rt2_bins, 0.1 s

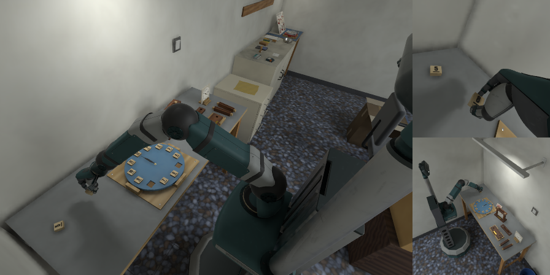R 676 279 78, -2 12 -99, 97 23 1, 14, tips 15 26 124, 15 66 125, 6 44 64. Base. Camera 70 435 847, 34 -65 -68, -84 -54 9

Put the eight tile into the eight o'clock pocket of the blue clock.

0 113 111 128 127 128 125 255 128 128 128 128 128 128 128 128 128 128 128 128
